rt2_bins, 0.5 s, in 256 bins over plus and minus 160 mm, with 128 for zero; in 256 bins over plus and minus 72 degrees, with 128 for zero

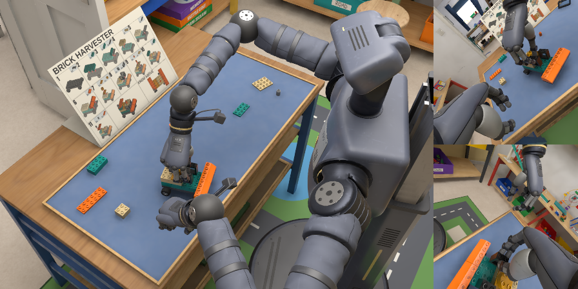R 466 77 866, -3 -10 -99, 2 99 -10, 10, tips 15 34 124, 23 59 126, 6 60 125, -10 42 56, -22 42 51. L 424 248 881, -1 0 -100, -90 43 0, 23, tips 15 -28 125, 23 -66 125, 6 -66 125, -10 -41 66, -21 -40 59. Base. Camera 191 772 1859, 17 -63 -76, -97 -25 0

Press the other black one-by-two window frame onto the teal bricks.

0 129 128 115 127 128 128 255 128 128 128 128 128 128 128 128 128 128 128 128 128 128 128 128 128 128 128 128 128 194 128 128 128 128 128 128 128 128 128 128 128 128 128 128 128 128 128 128
